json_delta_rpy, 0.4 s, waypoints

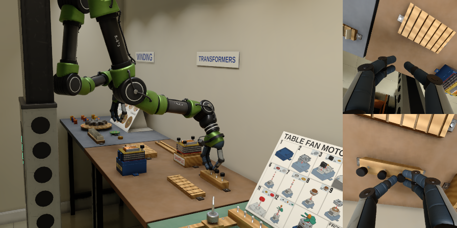R 530 -251 886, -1 4 -100, -30 95 5, 10, tips 0 -13 146, 12 14 147, -12 13 147. L 305 320 1001, -5 -1 -100, 35 -94 -1, 17, tips 0 17 146, 12 -16 147, -12 -16 147. Base. Camera -216 -1375 1340, 44 88 -17, 90 -44 2

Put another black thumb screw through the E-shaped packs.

{"right": {"position": {"x": 0.1, "y": 0.1, "z": 15.9}, "rotation": {"roll": -0.4, "pitch": 0.0, "yaw": 0.6}, "grip": 0.00, "thumb": {"thumb_x": 0.0, "thumb_y": 13.1, "thumb_z": -5.5}, "index": {"index_x": 0.0, "index_y": -10.2, "index_z": -4.4}, "middle": {"middle_x": 0.0, "middle_y": -9.0, "middle_z": -4.0}}, "left": {"position": {"x": 0.2, "y": 0.2, "z": 0.0}, "rotation": {"roll": 0.1, "pitch": 0.0, "yaw": 0.1}, "grip": 0.14, "thumb": {"thumb_x": 0.0, "thumb_y": 0.3, "thumb_z": 0.1}, "index": {"index_x": 0.0, "index_y": -0.4, "index_z": 0.1}, "middle": {"middle_x": 0.0, "middle_y": -0.4, "middle_z": 0.1}}, "base": {"forward": 0.4, "left": -0.7, "turn_left": 0.0}}
